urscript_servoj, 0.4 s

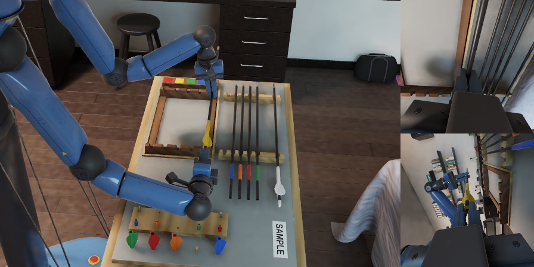R joints 3 22 53 89 -93 -15, 545 -20 176, 0 100 0, 0 0 -100, 9. L joints 14 18 99 2 -109 77, 545 326 173, 14 0 -99, 99 0 14, 8. Torso joints 793. Base. Camera 626 -1285 1229, -6 79 -61, 100 9 1
servoj([0.0592, 0.3775, 0.9334, 1.5565, -1.6297, -0.2600]) # right
rq_move(230) # right
servoj([0.2464, 0.3114, 1.7303, 0.0324, -1.9006, 1.3380]) # left
rq_move(233) # left
set_torso([0.793])
set_base([0.000, 0.000, 0.0000])

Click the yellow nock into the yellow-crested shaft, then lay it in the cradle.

servoj([0.0677, 0.3792, 0.9298, 1.5536, -1.6366, -0.2616]) # right
rq_move(184) # right
servoj([0.2524, 0.3134, 1.7296, 0.0369, -1.9018, 1.3374]) # left
rq_move(255) # left
set_base([0.000, 0.000, -0.0001])
